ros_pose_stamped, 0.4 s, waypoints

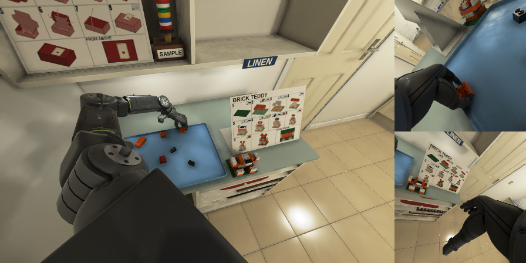R 351 -240 366, 0 0 -100, 92 39 0, 81, tips 13 -10 103, 18 89 104, 3 90 105, -11 90 102, -24 88 86. L 440 487 23, 0 0 -100, -66 75 0, 17, tips 13 -19 105, 12 -61 105, 5 -37 62, -8 -34 55, -18 -33 50. Base. Head 43 49. Camera 109 54 613, 48 45 -75, 68 -73 0
right_pose: {position: {x: 0.3510, y: -0.2399, z: 0.3660}, orientation: {x: 0.553, y: 0.833, z: 0.001, w: 0.002}}
right_gripper: {position: 0.0806}
right_thumb: {thumb_x: 0.0126, thumb_y: -0.0104, thumb_z: 0.1033}
right_index: {index_x: 0.0177, index_y: 0.0890, index_z: 0.1043}
right_middle: {middle_x: 0.0033, middle_y: 0.0896, middle_z: 0.1053}
right_ring: {ring_x: -0.0105, ring_y: 0.0899, ring_z: 0.1022}
right_little: {little_x: -0.0237, little_y: 0.0879, little_z: 0.0857}
left_pose: {position: {x: 0.4402, y: 0.4870, z: 0.0232}, orientation: {x: 0.354, y: -0.935, z: -0.001, w: 0.001}}
left_gripper: {position: 0.0168}
left_thumb: {thumb_x: 0.0127, thumb_y: -0.0193, thumb_z: 0.1047}
left_index: {index_x: 0.0124, index_y: -0.0606, index_z: 0.1054}
left_middle: {middle_x: 0.0054, middle_y: -0.0367, middle_z: 0.0622}
left_ring: {ring_x: -0.0084, ring_y: -0.0340, ring_z: 0.0555}
left_little: {little_x: -0.0175, little_y: -0.0331, little_z: 0.0498}
base: {forward: 0.0000, left: 0.0000, turn_left: 0.000}
head: {pan: 0.749, tilt: 0.849}

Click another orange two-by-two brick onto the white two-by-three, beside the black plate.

right_pose: {position: {x: 0.3511, y: -0.2398, z: 0.3660}, orientation: {x: 0.553, y: 0.833, z: 0.001, w: 0.002}}
right_thumb: {thumb_x: 0.0125, thumb_y: -0.0103, thumb_z: 0.1033}
left_pose: {position: {x: 0.4437, y: 0.4597, z: 0.0801}, orientation: {x: 0.362, y: -0.932, z: -0.001, w: 0.001}}
left_gripper: {position: 0.0005}
left_thumb: {thumb_x: 0.0158, thumb_y: -0.0507, thumb_z: 0.0917}
left_index: {index_x: 0.0179, index_y: -0.0282, index_z: 0.0922}
left_middle: {middle_x: 0.0054, middle_y: -0.0367, middle_z: 0.0573}
left_ring: {ring_x: -0.0084, ring_y: -0.0340, ring_z: 0.0525}
left_little: {little_x: -0.0176, little_y: -0.0332, little_z: 0.0468}
base: {forward: 0.0000, left: -0.0002, turn_left: 0.000}
head: {pan: 0.747, tilt: 0.849}
